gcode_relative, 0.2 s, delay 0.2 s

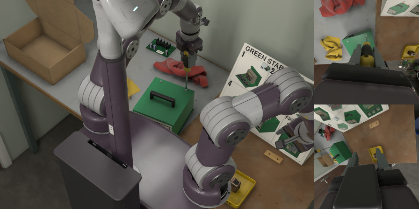R 428 -255 1098, 27 41 -87, -17 -87 -47, 54. L 521 207 1099, 1 0 -100, -25 -97 0, 33. Base. Camera -529 -502 2313, 51 41 -76, 63 -78 0

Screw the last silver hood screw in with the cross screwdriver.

T2 G91 G1 X-0.2 Y-0.3 Z-3.2 A0.0 B0.0 C0.0 S0.0
